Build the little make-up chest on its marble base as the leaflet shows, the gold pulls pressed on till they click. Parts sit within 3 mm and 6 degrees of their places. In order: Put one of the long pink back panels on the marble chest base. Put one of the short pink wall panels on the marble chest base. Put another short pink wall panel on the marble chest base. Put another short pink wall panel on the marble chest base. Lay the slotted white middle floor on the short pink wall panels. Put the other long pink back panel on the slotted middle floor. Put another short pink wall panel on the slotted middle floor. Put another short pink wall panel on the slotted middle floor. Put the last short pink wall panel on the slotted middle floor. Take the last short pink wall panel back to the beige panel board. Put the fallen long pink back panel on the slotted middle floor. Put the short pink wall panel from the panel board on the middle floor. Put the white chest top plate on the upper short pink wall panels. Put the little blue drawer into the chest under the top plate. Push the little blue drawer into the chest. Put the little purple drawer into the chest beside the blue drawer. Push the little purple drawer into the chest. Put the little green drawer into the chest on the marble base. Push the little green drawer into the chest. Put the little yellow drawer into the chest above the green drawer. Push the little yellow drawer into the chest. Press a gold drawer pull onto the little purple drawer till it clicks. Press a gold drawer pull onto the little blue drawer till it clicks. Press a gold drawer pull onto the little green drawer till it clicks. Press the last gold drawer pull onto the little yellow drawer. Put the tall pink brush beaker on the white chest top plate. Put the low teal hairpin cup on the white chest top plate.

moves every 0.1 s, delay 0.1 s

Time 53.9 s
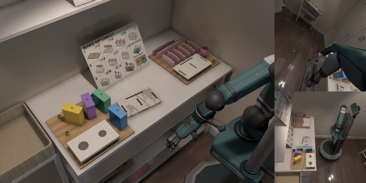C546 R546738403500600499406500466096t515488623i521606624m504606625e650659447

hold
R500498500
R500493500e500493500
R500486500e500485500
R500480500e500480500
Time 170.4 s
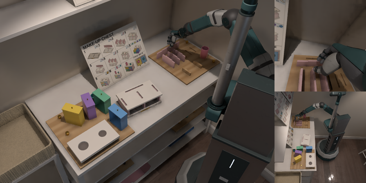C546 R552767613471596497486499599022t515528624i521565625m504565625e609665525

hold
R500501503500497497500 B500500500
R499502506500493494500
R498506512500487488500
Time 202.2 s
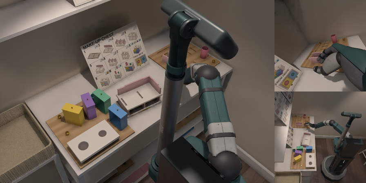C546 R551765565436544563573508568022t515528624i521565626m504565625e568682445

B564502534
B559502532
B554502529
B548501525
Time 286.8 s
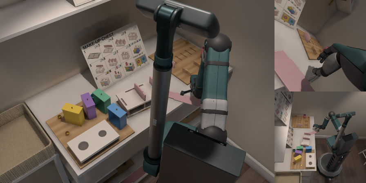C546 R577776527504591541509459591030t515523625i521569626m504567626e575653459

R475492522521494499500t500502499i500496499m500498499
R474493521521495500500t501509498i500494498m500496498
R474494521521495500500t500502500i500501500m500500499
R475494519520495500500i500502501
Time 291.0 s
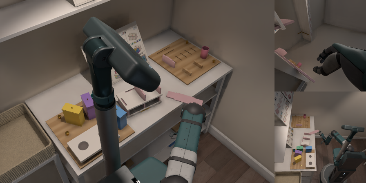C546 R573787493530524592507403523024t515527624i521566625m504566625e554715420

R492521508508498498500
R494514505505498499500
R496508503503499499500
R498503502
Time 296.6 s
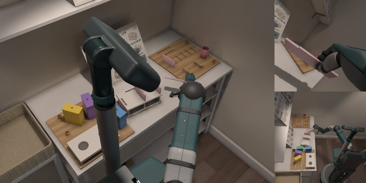C546 R570764525510579561525439575002t515537624i522554625m504555625e547674414

R497486509482500506500
R496486510482500506500
R496486511483500506500
R497487510483501506500
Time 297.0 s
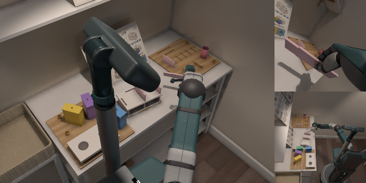C546 R568759528502593537530464588002t515537624i522554625m504555625e546669412

R497488509483501506500
R497489508485500505500t504523490
R498491507488500503500
R498495504492500502500
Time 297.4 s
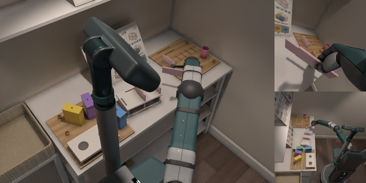C546 R566754531494599513533489594002t515537624i522554625m504555625e545675415

R499497502496500501500
hold
hold
hold
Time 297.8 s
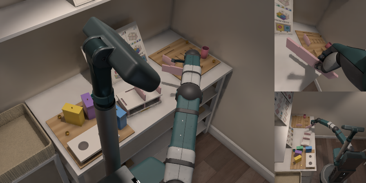C546 R566752532492600505533497595002t516538624i522555625m504555625e546680417

B502500501
B509500503
B518500506
B527500509
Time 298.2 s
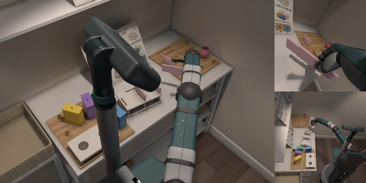C546 R566752533492600506532497595002t516538624i522555625m504555625e546680418

Rt502522491i498484493 B536500512
R500500500 B545501515
B551501517
B557501518
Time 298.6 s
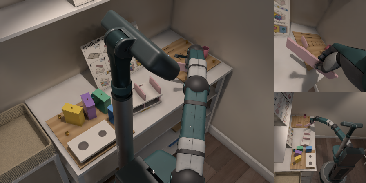C546 R570752545492600505529497596002t516538624i521555625m504555625e555680429

B562501520
R499500500 B565501522
B567501523
B567501523
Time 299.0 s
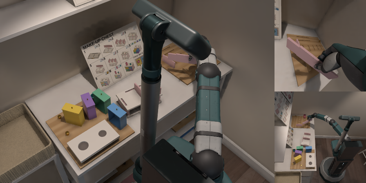C546 R578753565492600505523497597002t516538624i521555625m504555625e570680448

B567502523
B565501522
B561501519
B556501519
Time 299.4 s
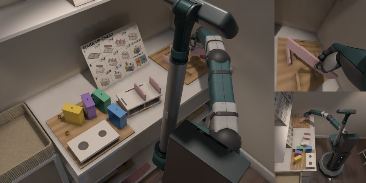C546 R584753587491600504516497599002t516538624i521555625m504555625e584680470

B550501518
R500498500 B544501514
R501499500 B536501511
B527500508
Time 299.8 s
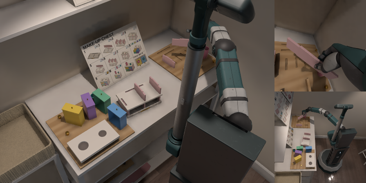C546 R588753605491600504510497599002t516538624i521555625m504555625e594680488

B517500505
B507500503
hold
hold
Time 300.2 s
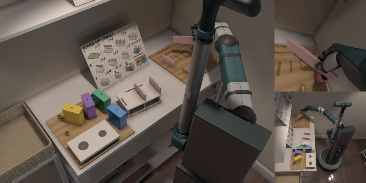C546 R590753611491600503509497600002t516538624i521555625m504555625e598680495

hold
hold
hold
R491499496500499500500
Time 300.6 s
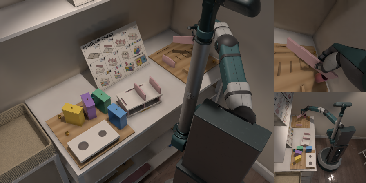C546 R590753611491600504509497600002t516538624i521555625m504555625e598680494

R479500492500497500500
R459499484499494500500
R442500475499491500500
R432499466499490500500
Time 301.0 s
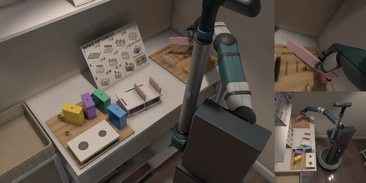C546 R580753607491600502504498600002t516538624i521555625m504555625e594676493

R427500460499489500500
R427500455498488500500
R429500452498488500500
R432500449498488500500
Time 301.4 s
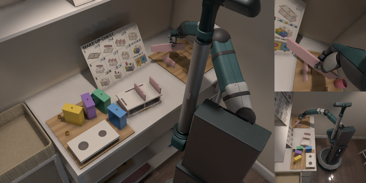C546 R550753590491600500487499599002t516538624i521555625m504555625e582665485

R435500447498488500500
R439500444499488500500
R443500442498488500500
R447500439498488500500
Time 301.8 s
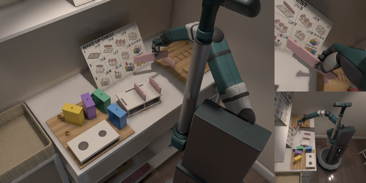C546 R522753568492600497468501595002t516538624i521555625m504555625e572656474

R451500439498489500500
R459503443498490500500
R469507450499491500500
R481515461499494500500t501521492m501491496
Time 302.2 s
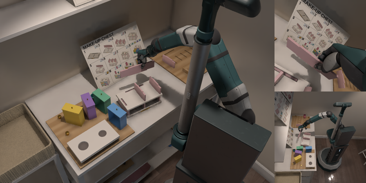C546 R503754542493600493453503588002t516538624i521555625m504555625e565650464

R491521472499497500500
R497518484
R499512492
R500506496500500500500
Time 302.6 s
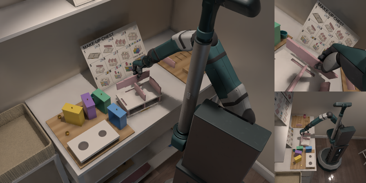C546 R498761530493599492447503585002t516537624i521555625m505555625e562649461

hold
hold
hold
R501503497500500500500
R502506494
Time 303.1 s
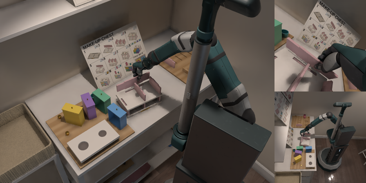C546 R498763529493599492447503585002t516537624i521555625m505555625e561650461

R502507494500499500500
R502507495
R501506497
R500505499
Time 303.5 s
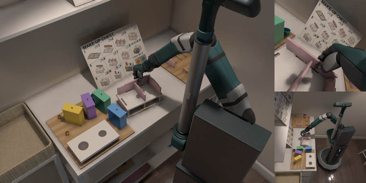C546 R499766527493599492447503584002t516537624i521555625m505555625e561650461

R500504500
R500504500
hold
hold
